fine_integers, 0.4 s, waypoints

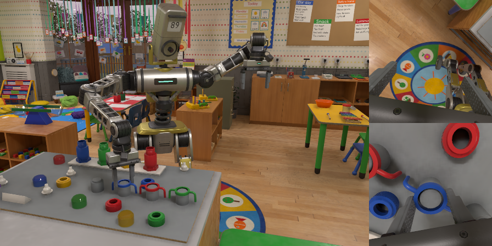R 565 -234 60, 0 0 -100, 30 -95 0, 52. L 337 386 370, 0 0 -100, 0 -100 0, 110. Base. Camera 1593 -222 571, -94 20 -27, 21 98 0
56490,-23378,5978,31022,4811,34,5157,33724,38607,37024,31415,5,0,11000,0,0,0

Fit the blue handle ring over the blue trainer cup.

53942,-24686,10306,31026,4905,-52,4762,33742,38585,37035,31416,6,1,11000,-1,2,1
